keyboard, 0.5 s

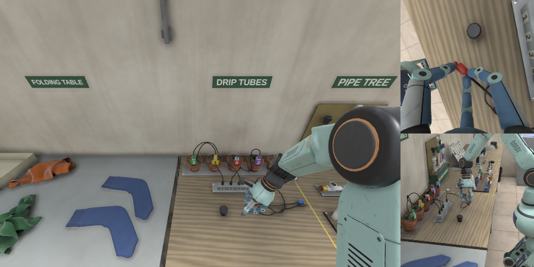R 206 626 330, -34 93 -10, 70 32 63, 20, tips 0 -34 147, 9 4 146, -9 4 146. Base. Camera 1550, 0 58 82, 100 0 0

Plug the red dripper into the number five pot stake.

> d3 r41 w42 i15 q9 l9 x16 index -4 -2 0
